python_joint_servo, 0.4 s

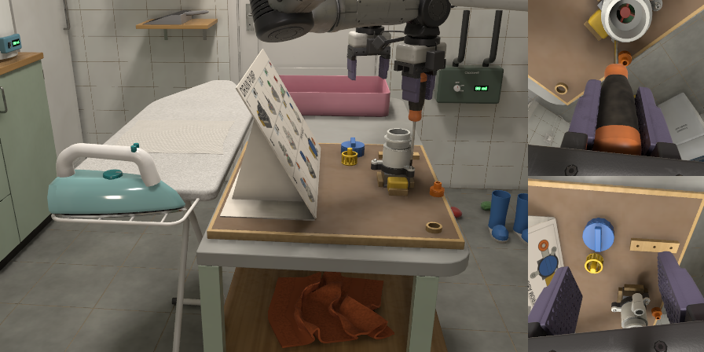R joints 60 41 -77 85 -112 81 75, 560 -259 218, 0 0 -100, -52 -85 0, 70. L joints 63 -1 -98 103 62 -89 100, 309 -123 234, 0 0 -100, -11 -99 0, 29. Torso joints 601. Base. Camera -378 854 523, 72 -59 -38, -64 -77 -1
right.servo_j([1.045, 0.713, -1.339, 1.479, -1.952, 1.412, 1.302])
right.gripper.move(0.070)
left.servo_j([1.104, -0.016, -1.712, 1.795, 1.089, -1.556, 1.738])
left.gripper.move(0.029)
torso.move(0.601)
base.move(0.000, 0.000, 0.000)

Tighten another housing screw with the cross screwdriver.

right.servo_j([1.044, 0.712, -1.340, 1.476, -1.953, 1.410, 1.300])
left.servo_j([0.990, -0.007, -1.612, 1.788, 0.998, -1.659, 2.394])
left.gripper.move(0.000)
torso.move(0.602)
